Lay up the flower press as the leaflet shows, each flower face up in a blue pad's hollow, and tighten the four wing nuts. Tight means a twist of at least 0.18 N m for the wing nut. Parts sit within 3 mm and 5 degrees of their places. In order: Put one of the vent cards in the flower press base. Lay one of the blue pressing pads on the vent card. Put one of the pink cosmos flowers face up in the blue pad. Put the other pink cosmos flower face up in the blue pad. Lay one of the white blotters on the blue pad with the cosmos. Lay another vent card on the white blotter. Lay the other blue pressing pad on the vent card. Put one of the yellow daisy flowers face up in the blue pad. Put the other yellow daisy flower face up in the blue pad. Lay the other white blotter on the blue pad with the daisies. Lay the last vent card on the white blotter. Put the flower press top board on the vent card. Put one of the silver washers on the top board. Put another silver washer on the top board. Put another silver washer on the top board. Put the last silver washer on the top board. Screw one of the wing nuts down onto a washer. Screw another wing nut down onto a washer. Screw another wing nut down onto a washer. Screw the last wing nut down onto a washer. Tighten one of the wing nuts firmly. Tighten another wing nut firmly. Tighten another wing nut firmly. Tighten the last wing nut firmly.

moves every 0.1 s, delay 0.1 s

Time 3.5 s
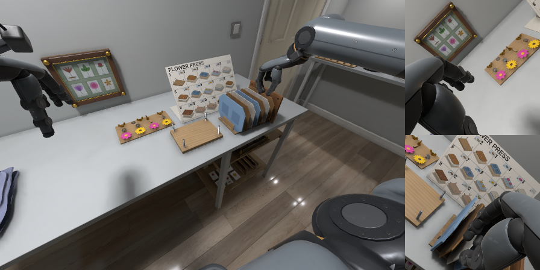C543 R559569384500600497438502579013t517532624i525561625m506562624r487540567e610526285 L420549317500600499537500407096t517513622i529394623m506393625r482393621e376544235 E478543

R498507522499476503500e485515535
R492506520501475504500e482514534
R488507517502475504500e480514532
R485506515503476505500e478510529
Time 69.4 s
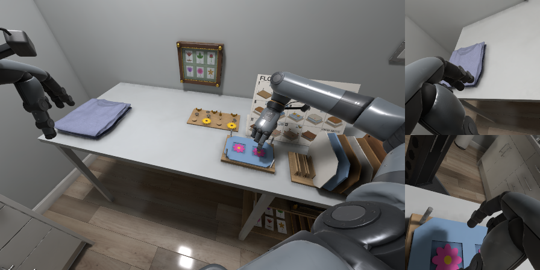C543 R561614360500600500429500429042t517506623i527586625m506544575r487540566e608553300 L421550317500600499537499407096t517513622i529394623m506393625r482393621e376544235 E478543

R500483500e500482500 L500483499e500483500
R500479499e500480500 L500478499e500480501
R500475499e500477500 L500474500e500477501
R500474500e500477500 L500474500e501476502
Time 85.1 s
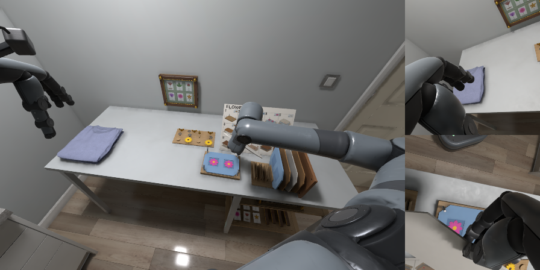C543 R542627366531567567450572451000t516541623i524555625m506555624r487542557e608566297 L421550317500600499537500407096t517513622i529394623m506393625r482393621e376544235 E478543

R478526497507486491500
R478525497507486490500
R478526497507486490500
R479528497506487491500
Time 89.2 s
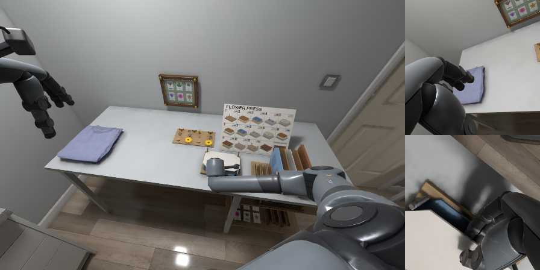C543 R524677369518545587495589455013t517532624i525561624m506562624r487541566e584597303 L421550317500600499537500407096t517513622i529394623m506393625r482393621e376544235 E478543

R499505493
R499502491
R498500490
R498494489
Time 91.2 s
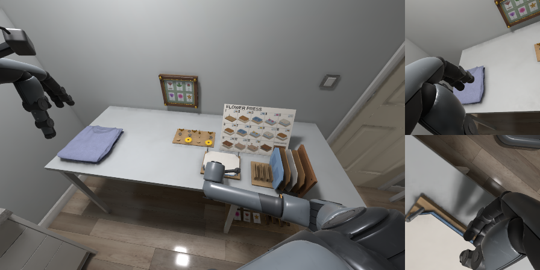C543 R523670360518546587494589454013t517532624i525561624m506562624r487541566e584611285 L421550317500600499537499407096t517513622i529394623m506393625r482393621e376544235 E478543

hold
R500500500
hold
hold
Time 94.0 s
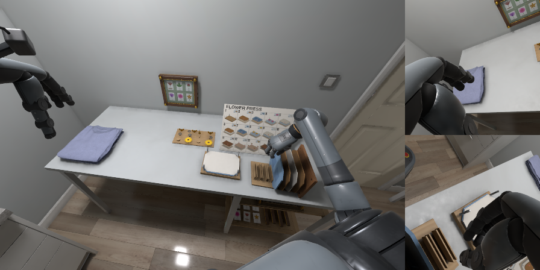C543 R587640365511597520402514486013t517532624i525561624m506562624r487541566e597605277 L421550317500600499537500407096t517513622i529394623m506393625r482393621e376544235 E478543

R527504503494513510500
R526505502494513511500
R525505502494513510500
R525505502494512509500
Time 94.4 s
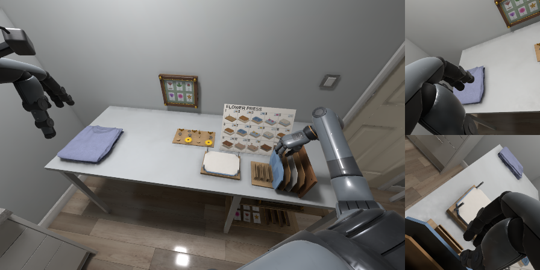C543 R598643366497600509400497505013t517532624i525561624m506562624r487541566e598602281 L421550317500600499537500407096t517513622i529394623m506393625r482393621e375544235 E478543

R520504502495510508500
R514503502496507506500
R507501501
hold
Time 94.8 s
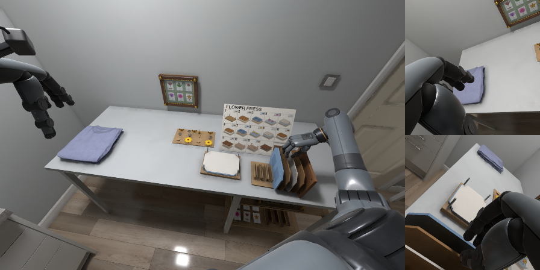C543 R606644367487599502403487519013t517532624i525561624m506562624r487541566e598599286 L421550317500600499537500407096t517513622i529394623m506393625r482393621e375544235 E478543

hold
hold
hold
R500507500
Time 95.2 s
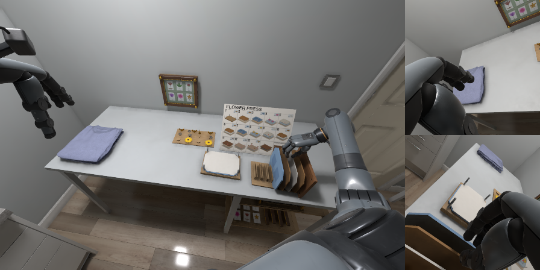C543 R606644367487599503403487518013t517532624i525561624m506562624r487541566e599598286 L421550317500600499537500407096t517513622i529394623m506393625r482393621e376544235 E478543

R501513500
R500514500
R500513500
R500512500
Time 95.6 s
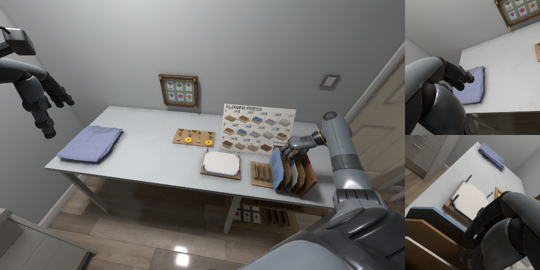C543 R606649367487599502403487518013t517532624i525561624m506562624r487541566e598599287 L421550317500600499537500407096t517513622i529394623m506393625r482393621e375544235 E478543

R500510500
R500506500
hold
hold
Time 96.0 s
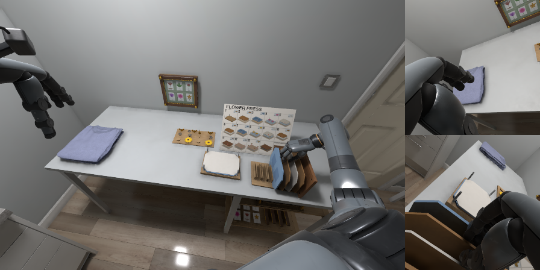C543 R606653367487599503403487518013t517532624i525561624m506562624r487541566e597599288 L421550317500600499537500407096t517513622i529394623m506393625r482393621e376544235 E478543

Rt500503500i500499500m500498500
Rt500505500i500497500m500495500
Ri500497500
Rt500505500i500496500m500495500
Rt500504500i500496500m500495500
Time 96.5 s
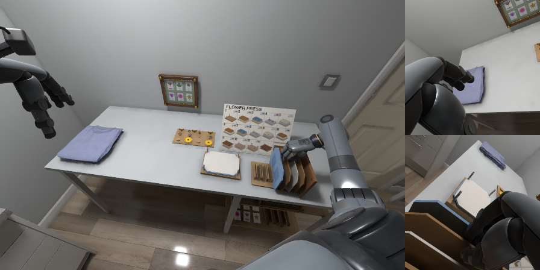C543 R606653367487599503403487518005t517537624i525559624m506558624r487541566e597599288 L421550317500600499537500407096t517513622i529394623m506393625r482393621e376544235 E478543

Rt500504500i500496500m500495500
Rt500499500i500496500m500500499
Rt500503499i500501500m500499499
Rt502513495i500496498m500494497r500500499
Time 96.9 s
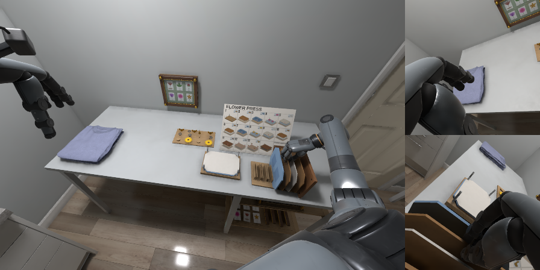C543 R606653367487599503403487518002t516537624i524555625m506555625r487541566e597599288 L421550317500600499537500407096t517513622i529394623m506393625r482393621e376544235 E478543

Rt503524490i499491496m500489495r500500497
Rt504529487i499487494m500486493
Rm500486493r500500497
Rt504526488r500500497
Ri499487495
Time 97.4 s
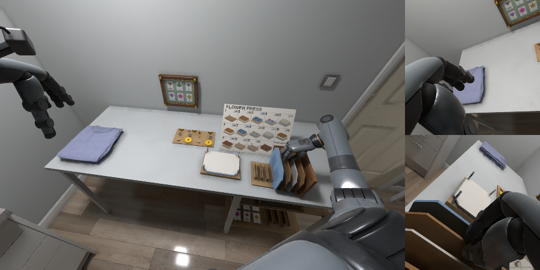C543 R606653367487599502403487518000t516541623i524555624m506555624r487541563e597599288 L421550317500600499537500407096t517513622i529394623m506393625r482393621e375544235 E478543

Rr500500497
R500499500
R499493500499500496500r500500497
R499486500498500493500
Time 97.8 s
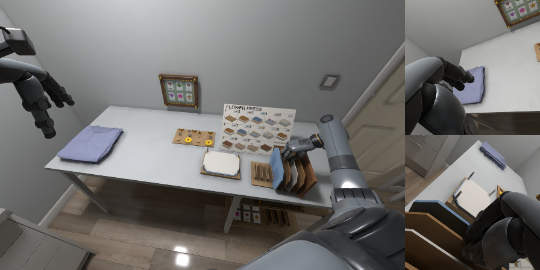C543 R606653367487599502403487518000t516540623i524555624m506555625r487541560e597599288 L421550317500600499537500407096t517513622i529394623m506393625r482393621e376544235 E478543

R499479500498501492500
R499472500499501492500r500501498
R499461500e512490494
R500452499e521478494
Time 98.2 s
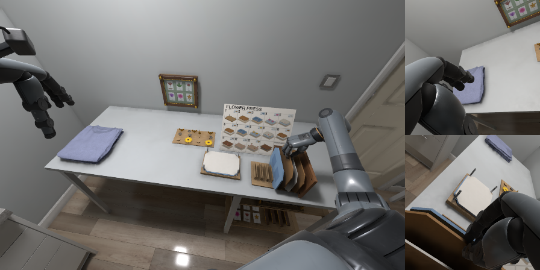C543 R606644367499600500402499519000t516540623i524555624m506554624r487541558e599599285 L421550317500600499537499407096t517513622i529394623m506393625r482393621e376544235 E478543

R500448500e523472496
R499448500500499500500e521470497
R495448500501498498500e520468498
R489453499502495497500e516471498
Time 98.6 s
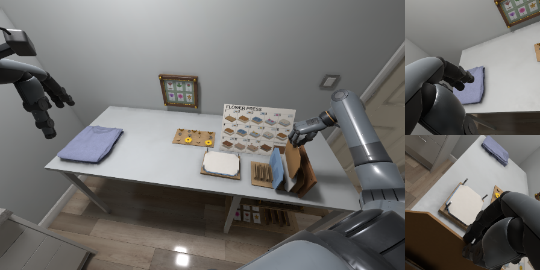C543 R605622367500600500402500519000t516540623i524555624m506554624r487542557e608588283 L421550317500600499537500407096t517513622i529394623m506393625r482393621e375544235 E478543

R480471499504491494500
R473490498506488492500
R470500498506486491500
R470502498506486490500
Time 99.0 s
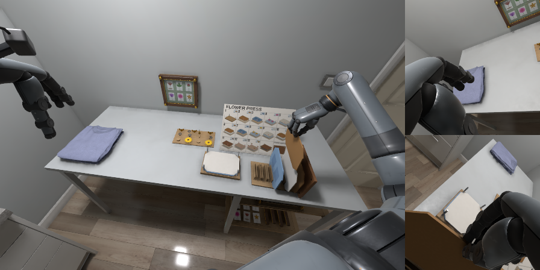C543 R598609367509599507401509507000t516540623i524555624m506554624r487542557e612581281 L421550317500600499537500407096t517513622i529394623m506393625r482393621e376544235 E478543

R471502498507486490500
R471502498507486490500
R470502497507486490500
R470502497507485491500
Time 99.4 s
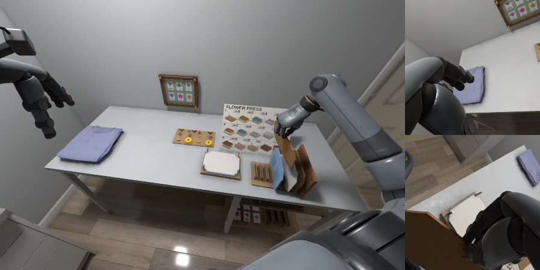C543 R585610366522595520404525487000t516540623i524555624m506554624r487542557e612581280 L421550317500600499537499407096t517513622i529394623m506393625r482393621e375544235 E478543

R470504498506485491500
R471505498507486490500
R471508498507486490500
R471511497507486491500
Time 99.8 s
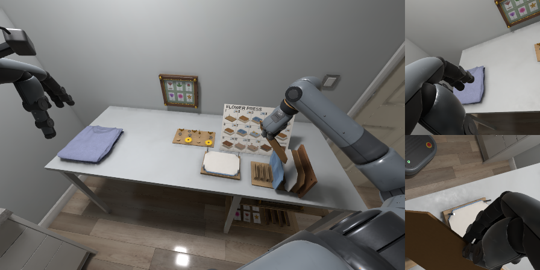C543 R572611366530588536414541470000t516540623i524555624m506554624r487542557e612580282 L421550317500600499537500407096t517513622i529394623m506393625r482393621e376544235 E478543

R471513497507486491500
R471515498507486490500
R471519498507486490500
R471522498507486490500
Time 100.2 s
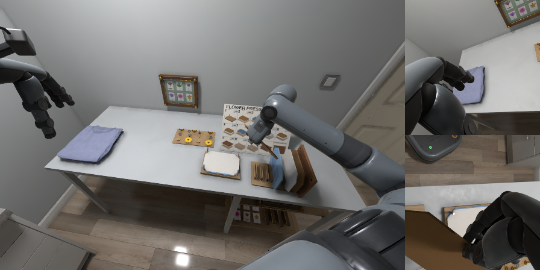C543 R559616365533579552429557458000t516540623i524555624m506554624r487542557e611579285 L421550317499600499537500407096t517513622i529394623m506393625r482393621e375544235 E478543

R471524497507486490500
R472525497507486491500
R472526497507485491500t505526488i499486494r500501500
R472527498507485490500
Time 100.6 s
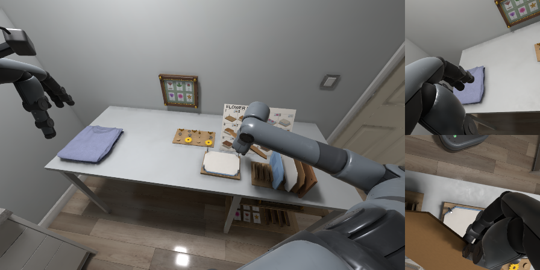C543 R547627365532567566449571452000t516540623i524555624m506554624r487542557e608580290 L421550317499600499537500407096t517513622i529394623m506393625r482393621e376544235 E478543

R472527498507486490500
R472527498506486490500
R472527497506486490500
R473529497507486491500
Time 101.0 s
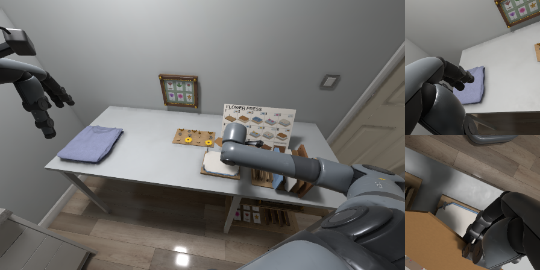C543 R534638365526555579472583451000t517540623i524555624m506554624r486543557e600587296 L421550317499600499537500407096t517513622i529394623m506393625r482393621e376544235 E478543

R478535498506488493500
R484539498504491495500
R492535499502495497500
R498528499
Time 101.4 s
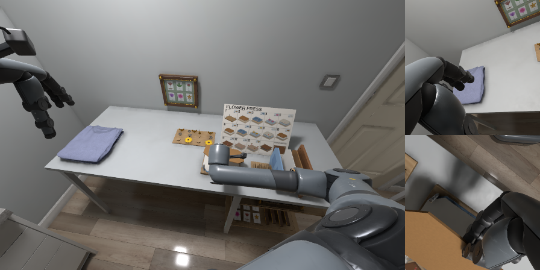C543 R524653364517546587491589455000t517540623i524555624m506554624r486543557e593595298 L421550317500600499537500407096t517513622i529394623m506393625r482393621e376544235 E478543

R500516499
hold
hold
hold
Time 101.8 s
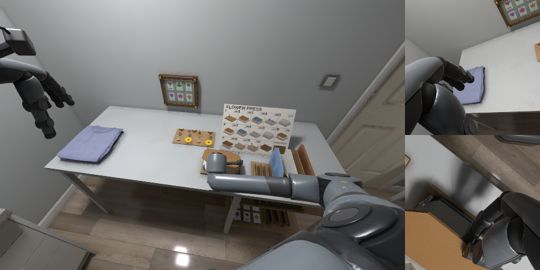C543 R523661364516545588492589456000t517540623i524555624m506554624r486543557e590598297 L421550317500600499537500407096t517513622i529394623m506393625r482393621e375544235 E478543

R501507505499499498500
R502515510499499496500
R501517510499499497500
R501516507499499498500
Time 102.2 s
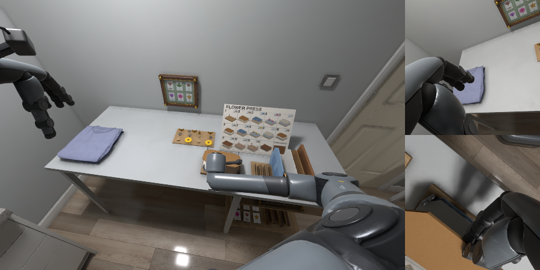C543 R523664366517545588495589455000t517540623i524555624m506554624r486543557e589598298 L421550317500600499537500407096t517513622i529394623m506393625r482393621e375544235 E478543

R501514504
R501511502
R501506500
R500502500
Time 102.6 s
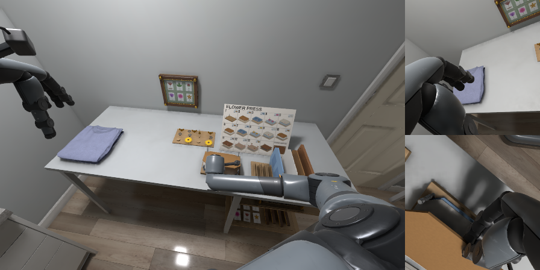C543 R524670368517546587497589454000t517540623i524555624m506554624r486543557e586600299 L421550317500600499537500407096t517513622i529394623m506393625r482393621e376544235 E478543

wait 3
Rt502516494i499491496m500492496
Rt500503499i500498499m500499499
Rt500499500i500501500m500501500
Rt500499500i500502500m500501500
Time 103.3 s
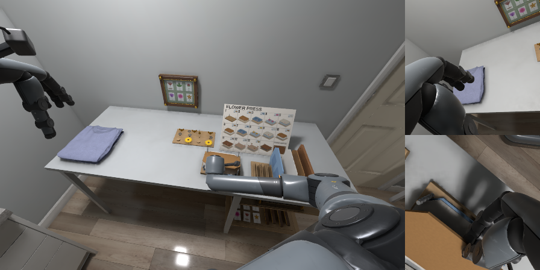C543 R524671368517546587497589454000t517539624i524556624m506555625r486543557e586600299 L421550317500600499537500407096t517513622i529394623m506393625r482393621e376544235 E478543

Rt500499500i500502500m500502500
Rt500498500i500502500m500502500
Rt500494500i500505500m500506500r500499503
Rm500505500r500498506
Ri500503500m500503500r500498507
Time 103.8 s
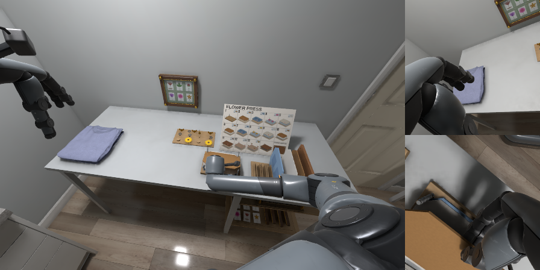C543 R524671368517546587497589454009t517535624i525560624m506560625r487542558e586600299 L421550317500600499537500407096t517513622i529394623m506393625r482393621e376544235 E478543

Rr500499506
R500503499r500500504
R500509497r500500503
R499514496
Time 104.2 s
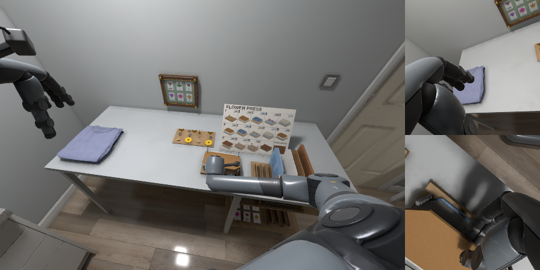C543 R524672368517546587497589454013t517532624i525562624m506561625r487540565e586600299 L421550317500600499537500407096t517513622i529394623m506393625r482393621e376544235 E478543

R499515497
R500513497
R499509495
R499506493
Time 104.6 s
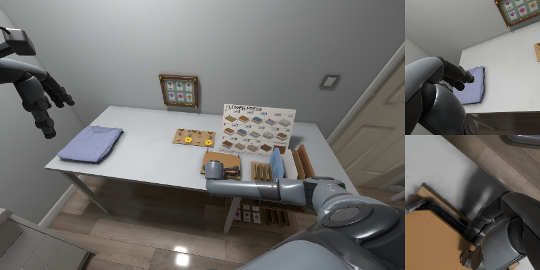C543 R523678367517546587497589454013t517532624i525562624m506561625r487540567e584603298 L421550317500600499537500407096t517513622i529394623m506393625r482393621e376544235 E478543

R499503491i500499500
R498497489
R498488488
R498481487
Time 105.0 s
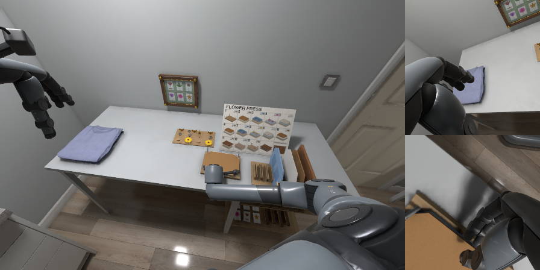C543 R523677362517546587497589454013t517532624i525562624m506561625r487540567e585603296 L421550317500600499537499407096t517513622i529394623m506393625r482393621e376544235 E478543

R498479488
R498482492
R499490497
hold
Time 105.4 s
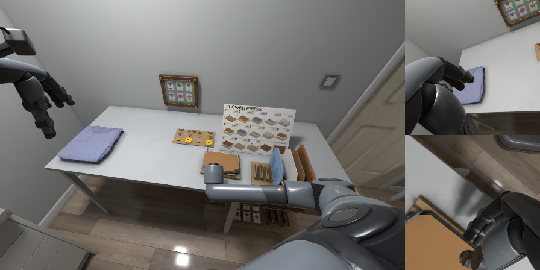C543 R522669358517546587497589454013t517532624i525561624m506561625r487540567e588601296 L421550317500600499537500407096t517513622i529394623m506393625r482393621e375544235 E478543

hold
hold
hold
R505493500499503502500t500499500i500501500m500501500
R511484501497507504500e510495496
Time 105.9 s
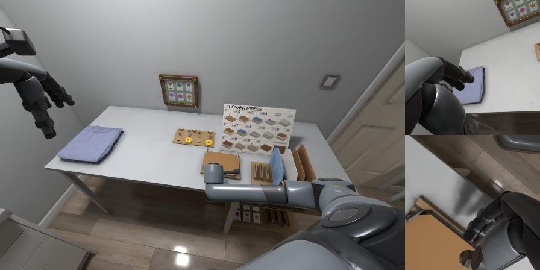C543 R522669358517546587496589454013t517532624i525561624m506561625r487540567e588601296 L421550317500600499537499407096t517513622i529394623m506393625r482393621e376544235 E478543

R517476503496510507500
R522471504494513509500
R524467505493515510500
R524467505494515510500
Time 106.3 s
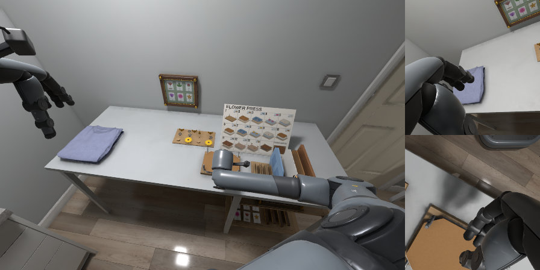C543 R530658359525555580478583449015t516531624i525562624m506562625r487540567e595597294 L421550317500600499537499407096t517513622i529394623m506393625r482393621e376544235 E478543

R524469505494515510500
R525472505493514510500
R526476505493514510500
R526481505494515510500
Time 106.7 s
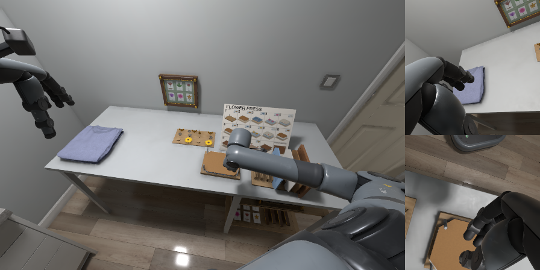C543 R542645361532567567455573449015t516531624i525562624m506562625r487540567e603588291 L421550317500600499537499407096t517513622i529394623m506393625r482393621e376544235 E478543

R527486505494515510500e512490488
R528491505494515510500e511493487
R529495505493515510500e509495487
R530497506493514510500
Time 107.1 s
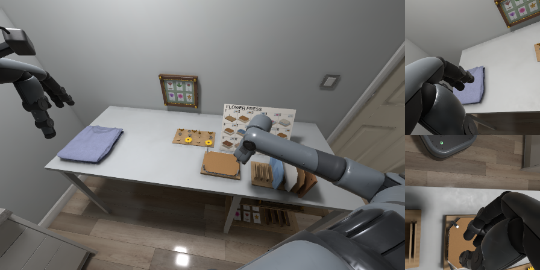C543 R554640362534578552433559455015t516531624i525562624m506562625r487540567e609582286 L421550317500600499537499407096t517513622i529394623m506393625r482393621e375544235 E478543

R530499506494514510500
R530500505494515510500
R529500505494515510500
R529500505493514510500
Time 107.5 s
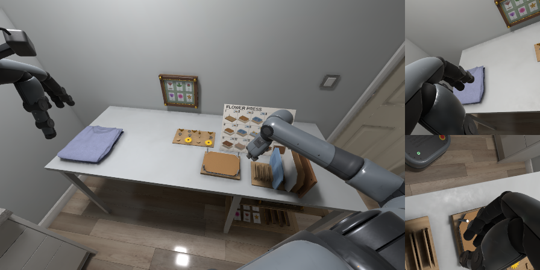C543 R567640364531588537416543467015t516531624i525562624m506562625r487540567e612582281 L421550317500600499537500407096t517513622i529394623m506393625r482393621e375544235 E478543

R528501505493514510500
R528502505494515510500
R528503504494515510500
R527504504493514510500
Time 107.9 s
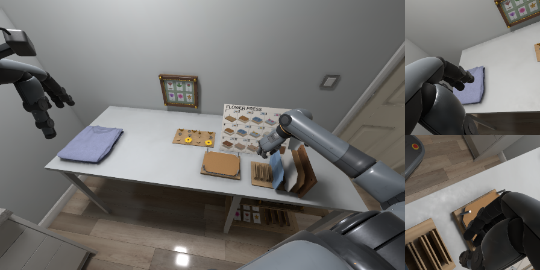C543 R579641366522595521405526484015t516531624i525562624m506562625r487540567e613583278 L421550317500600499537499407096t517513622i529394623m506393625r482393621e376544235 E478543

R526505505493514510500
R525505505494514509500
R525505504494514509500
R525505504494514510500
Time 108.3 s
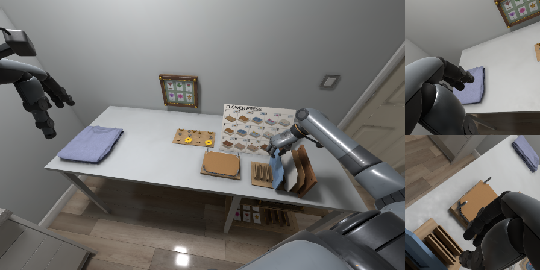C543 R590643368510599508401510503015t516531624i525562624m506562625r487540567e611585279 L421550317500600499537500407096t517513622i529394623m506393625r482393621e375544235 E478543

R521504503495512508500
R514503502496508505500
R507501501498504502500
hold
